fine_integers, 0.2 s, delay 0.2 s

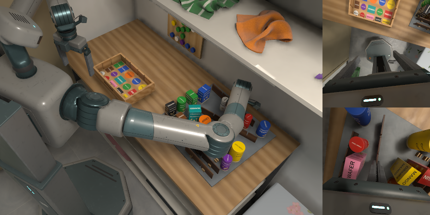R 527 -651 46, 0 0 -100, -99 16 0, 3. L 284 10 339, 0 0 -100, 0 -100 0, 128. Base. Camera -333 -711 1177, 55 28 -79, 46 -89 0
52713,-65137,4588,20399,-23877,-43,276,28401,1044,33886,-31394,-2,33,12800,0,0,0

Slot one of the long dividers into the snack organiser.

52713,-63817,11852,21112,-23257,-30,0,28409,1037,33883,-31391,-1,40,12800,7,-1,1
